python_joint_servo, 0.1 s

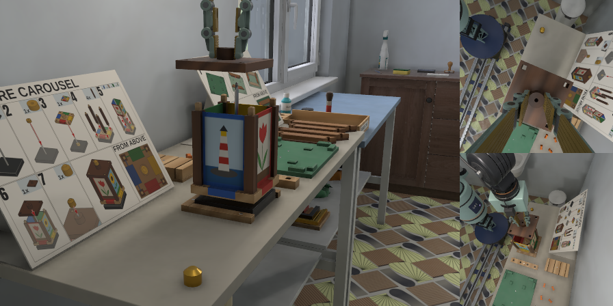R joints 15 28 104 1 48 -121, 733 -184 331, 1 2 -100, 97 26 1, 34. Torso joints 144. Camera 329 661 384, 41 -87 -27, -91 -43 0
arm.servo_j([0.264, 0.485, 1.808, 0.026, 0.846, -2.115])
arm.gripper.move(0.034)
torso.move(0.144)

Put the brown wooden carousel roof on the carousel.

arm.servo_j([0.292, 0.492, 1.808, 0.001, 0.840, -2.126])
arm.gripper.move(0.023)
